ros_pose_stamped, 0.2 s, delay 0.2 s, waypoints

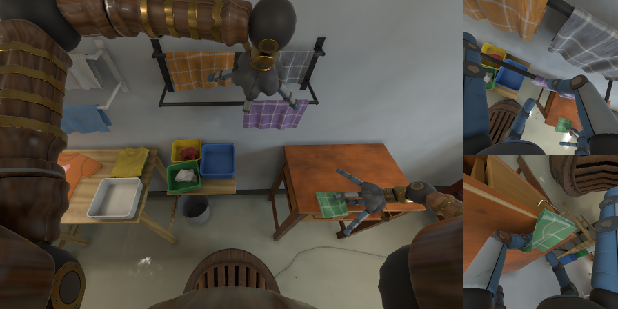R 431 -515 26, 20 63 -75, -1 77 64, 43, tips 0 -31 178, 143 0 160, 0 32 179, -146 0 158. L 612 -71 488, 50 1 -86, 82 -33 47, 44, tips 0 32 179, 144 0 159, 0 -32 179, -146 0 157. Base. Head 0 54. Camera 108 -4 859, 58 0 -82, 0 -100 0
right_pose: {position: {x: 0.4306, y: -0.5148, z: 0.0257}, orientation: {x: 0.029, y: 0.935, z: 0.341, w: 0.096}}
right_gripper: {position: 0.0430}
right_thumb: {thumb_x: 0.0000, thumb_y: -0.0308, thumb_z: 0.1780}
right_index: {index_x: 0.1433, index_y: 0.0000, index_z: 0.1600}
right_middle: {middle_x: 0.0002, middle_y: 0.0318, middle_z: 0.1789}
right_ring: {ring_x: -0.1456, ring_y: 0.0000, ring_z: 0.1577}
left_pose: {position: {x: 0.6119, y: -0.0713, z: 0.4876}, orientation: {x: 0.786, y: 0.560, z: 0.214, w: 0.149}}
left_gripper: {position: 0.0439}
left_thumb: {thumb_x: 0.0000, thumb_y: 0.0316, thumb_z: 0.1789}
left_index: {index_x: 0.1440, index_y: 0.0000, index_z: 0.1594}
left_middle: {middle_x: -0.0002, middle_y: -0.0319, middle_z: 0.1792}
left_ring: {ring_x: -0.1461, ring_y: 0.0000, ring_z: 0.1575}
base: {forward: 0.0000, left: 0.0000, turn_left: 0.000}
head: {pan: -0.002, tilt: 0.951}

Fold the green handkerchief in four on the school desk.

right_pose: {position: {x: 0.4305, y: -0.5167, z: 0.0271}, orientation: {x: 0.029, y: 0.935, z: 0.341, w: 0.096}}
right_gripper: {position: 0.0442}
right_thumb: {thumb_x: 0.0000, thumb_y: -0.0324, thumb_z: 0.1790}
right_index: {index_x: 0.1472, index_y: 0.0000, index_z: 0.1566}
right_middle: {middle_x: 0.0003, middle_y: 0.0318, middle_z: 0.1786}
right_ring: {ring_x: -0.1461, ring_y: 0.0000, ring_z: 0.1573}
left_pose: {position: {x: 0.6116, y: -0.0717, z: 0.4878}, orientation: {x: 0.787, y: 0.561, z: 0.209, w: 0.147}}
left_gripper: {position: 0.0440}
left_thumb: {thumb_x: 0.0000, thumb_y: 0.0318, thumb_z: 0.1793}
left_index: {index_x: 0.1465, index_y: 0.0000, index_z: 0.1570}
left_middle: {middle_x: -0.0002, middle_y: -0.0320, middle_z: 0.1792}
left_ring: {ring_x: -0.1464, ring_y: 0.0000, ring_z: 0.1576}
base: {forward: 0.0000, left: 0.0004, turn_left: 0.000}
